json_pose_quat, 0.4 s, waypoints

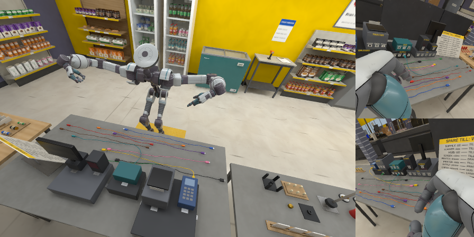R 445 -520 344, -21 74 -65, 96 26 0, 8, tips 24 38 133, 26 78 136, 9 55 93. L 446 513 340, -20 -74 -64, -97 24 2, 82, tips 21 12 152, 22 -127 154, 8 -54 93. Base. Camera 1443 535 1013, -74 -10 -67, -20 98 9
{"right": {"position": [0.445, -0.520, 0.344], "rotation": [0.336, -0.551, -0.721, -0.253], "gripper": 0.008, "thumb": [0.024, 0.038, 0.133], "index": [0.026, 0.078, 0.136], "middle": [0.009, 0.055, 0.093]}, "left": {"position": [0.446, 0.513, 0.340], "rotation": [0.338, 0.561, -0.711, 0.254], "gripper": 0.082, "thumb": [0.021, 0.012, 0.152], "index": [0.022, -0.127, 0.154], "middle": [0.008, -0.054, 0.093]}, "base": [0.000, 0.000, 0.000]}

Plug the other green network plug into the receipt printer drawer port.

{"left": {"position": [0.494, 0.438, 0.322], "rotation": [0.324, 0.587, -0.695, 0.261], "gripper": 0.061, "thumb": [0.021, -0.002, 0.153], "index": [0.021, -0.111, 0.154], "middle": [0.008, -0.055, 0.093]}}
